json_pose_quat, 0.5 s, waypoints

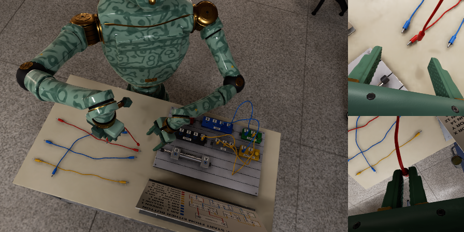R 497 -217 1241, 6 -6 -100, 72 69 0, 10. L 445 -51 953, 10 -57 -82, -99 -17 0, 72. Base. Camera 831 -144 2083, -39 17 -90, 23 97 9
{"right": {"position": [0.497, -0.217, 1.241], "rotation": [0.039, 0.394, 0.918, -0.015], "gripper": 0.010}, "left": {"position": [0.445, -0.051, 0.953], "rotation": [0.194, 0.729, -0.614, 0.232], "gripper": 0.072}, "base": [0.000, 0.000, 0.000]}

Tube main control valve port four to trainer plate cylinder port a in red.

{"right": {"position": [0.510, -0.202, 1.244], "rotation": [0.080, 0.214, 0.973, -0.018], "gripper": 0.000}, "left": {"position": [0.442, -0.052, 0.924], "rotation": [0.196, 0.729, -0.613, 0.235]}}
